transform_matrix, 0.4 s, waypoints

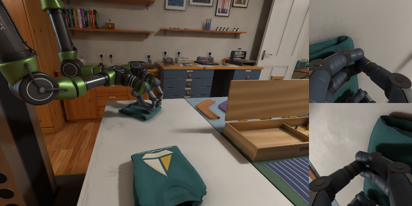R 532 34 52, 50 -16 -85, -79 33 -52, 0, tips 0 -1 144, 12 2 146, -12 4 145. L 579 109 51, 34 -40 -85, 63 -58 52, 0, tips 0 1 144, 12 -4 145, -12 -3 146. Base. Camera 445 -666 362, 13 92 -37, 99 -13 3
right matrix: -0.365 -0.786 0.500 0.532 -0.930 0.332 -0.157 0.034 -0.043 -0.522 -0.852 0.052; gripper: 0.000; thumb: 0.000 -0.001 0.144; index: 0.012 0.002 0.146; middle: -0.012 0.004 0.145
left matrix: 0.700 0.628 0.340 0.579 0.712 -0.580 -0.397 0.109 -0.052 0.520 -0.853 0.051; gripper: 0.000; thumb: 0.000 0.001 0.144; index: 0.012 -0.004 0.145; middle: -0.012 -0.003 0.146
base: 0.000 0.000 0.000

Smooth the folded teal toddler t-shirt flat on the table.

right matrix: -0.365 -0.781 0.507 0.512 -0.930 0.332 -0.158 0.005 -0.044 -0.529 -0.847 0.050; thumb: 0.000 -0.003 0.145; index: 0.012 0.003 0.146; middle: -0.012 0.007 0.146
left matrix: 0.702 0.623 0.344 0.562 0.710 -0.580 -0.399 0.079 -0.049 0.525 -0.850 0.049; gripper: 0.001; thumb: 0.000 0.005 0.144; index: 0.012 -0.007 0.146; middle: -0.012 -0.004 0.146
